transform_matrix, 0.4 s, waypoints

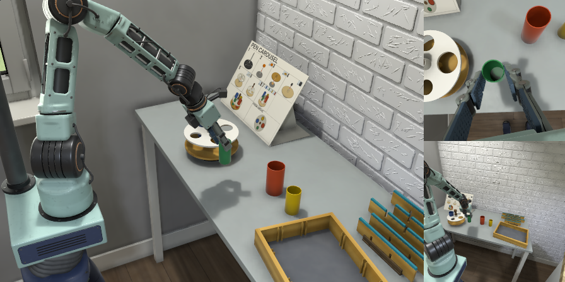R 522 102 174, 48 9 -87, 18 -98 0, 38. Base. Camera -19 -1025 958, 35 77 -53, 91 -41 0
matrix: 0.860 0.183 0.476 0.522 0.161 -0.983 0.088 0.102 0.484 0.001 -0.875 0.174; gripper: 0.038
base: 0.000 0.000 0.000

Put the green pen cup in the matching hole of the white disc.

matrix: 0.776 0.466 0.425 0.506 0.409 -0.885 0.224 0.260 0.480 0.000 -0.877 0.213; gripper: 0.031
